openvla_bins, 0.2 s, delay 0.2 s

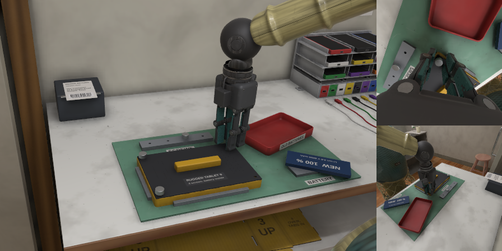R 97 27 943, -5 88 47, 63 39 -67, 26. Camera 513, 5 -88 -47

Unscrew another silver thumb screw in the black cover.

128 128 128 128 122 126 16
